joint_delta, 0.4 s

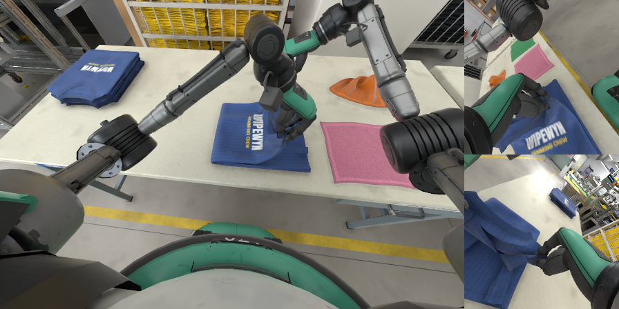R joints 70 19 -34 60 80 -94 -63, 600 -104 951, 0 8 -100, 0 100 8, 0, tips 16 35 124, 21 48 125, 8 47 126, -13 47 122, -28 49 109. L joints 61 12 -54 106 68 -90 -15, 384 -101 951, -1 7 -100, 1 100 7, 0, tips 14 -39 125, 26 -52 125, 4 -54 126, -12 -47 121, -27 -50 110. Torso joints 237. Base. Head 6 53. Camera 129 7 1271, 49 6 -87, 10 -100 -1

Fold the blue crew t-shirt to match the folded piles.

R452526520494516519447500t503531486i498482491m498492495r500500500l501500500 L496461445448456528499500t505466483i494515493m501511495r500501500l500500500 T501 B500500500
